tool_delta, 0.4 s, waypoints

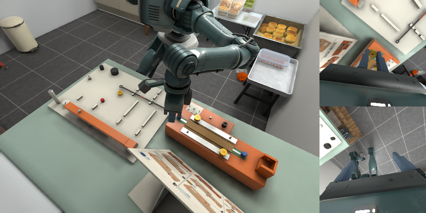R -372 294 911, 0 100 0, -64 0 77, 110. L 50 440 310, 0 100 -1, 15 1 99, 21. Base. Camera 561, 2 79 62, 100 -2 0

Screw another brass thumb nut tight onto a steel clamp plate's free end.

R500500500 L443481516500499462479 B500500500
